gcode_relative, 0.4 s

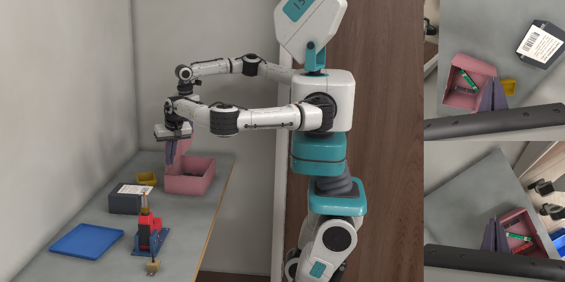R 589 -208 191, -6 -10 -99, -80 60 -1, 2. L 590 96 155, 22 -31 -92, 83 56 1, 2. Base. Camera 76 1701 757, 20 -93 -30, -98 -21 0

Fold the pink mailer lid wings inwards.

T1 G91 G1 X-22.3 Y39.5 Z-0.1 A0.3 B-0.2 C-31.7 S0.0
T2 G91 G1 X-9.6 Y-1.7 Z-0.2 A-0.2 B0.0 C24.0 S0.0
